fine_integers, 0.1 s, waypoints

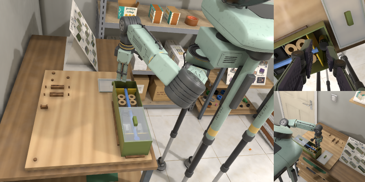R 540 -67 166, 0 1 -100, -42 -91 0, 24. Base. Camera 730 754 779, -24 -74 -63, -97 18 16
53983,-6692,16580,-30628,6785,43,2444,0,0,0

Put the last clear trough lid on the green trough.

54832,-12959,14580,-31298,2239,-91,2444,-23,-4,1
